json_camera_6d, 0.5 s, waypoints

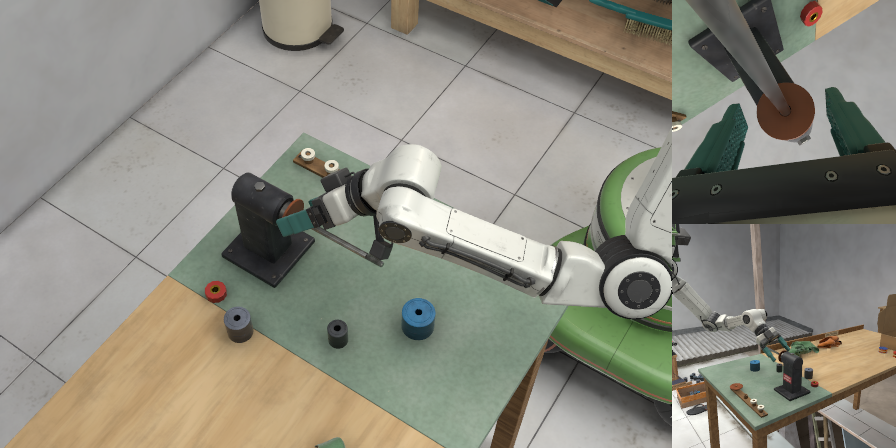R -53 -12 1377, -71 24 66, -56 37 -74, 76. Base. Camera 1256, -4 -59 -80
{"arm": {"position": [-0.053, -0.012, 1.377], "rotation": [0.423, 0.897, 0.133, -0.560, 0.374, -0.739], "gripper": 0.076}, "base": [0.000, 0.000, 0.000]}

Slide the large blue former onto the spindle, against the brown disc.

{"arm": {"position": [0.021, -0.017, 1.321], "rotation": [-0.018, 0.923, -0.385, -0.707, -0.284, -0.647], "gripper": 0.070}, "base": [0.000, 0.000, 0.000]}
